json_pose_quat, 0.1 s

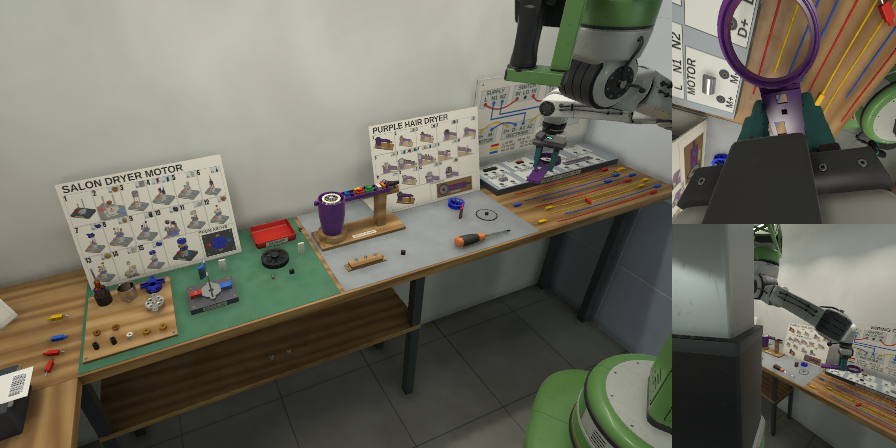R 425 -459 125, 0 -1 -100, -100 7 0, 40. Base. Camera 290 1051 793, 46 -70 -55, -85 -53 -3
{"arm": {"position": [0.425, -0.459, 0.125], "rotation": [0.002, 0.683, -0.730, 0.003], "gripper": 0.040}, "base": [0.000, 0.000, 0.000]}

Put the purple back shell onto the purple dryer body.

{"arm": {"position": [0.465, -0.412, 0.146], "rotation": [-0.003, 0.764, -0.645, 0.000], "gripper": 0.030}}
